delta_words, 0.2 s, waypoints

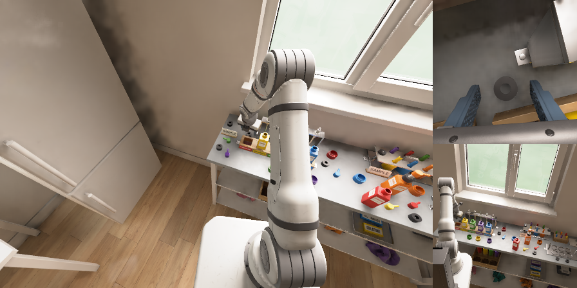R 183 706 649, 18 94 29, 85 0 -52, 62. Base. Camera 750, 0 79 62, 100 0 0

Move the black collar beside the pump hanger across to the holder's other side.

R right 1 down 8 tipaway 0 close 18 B499500500
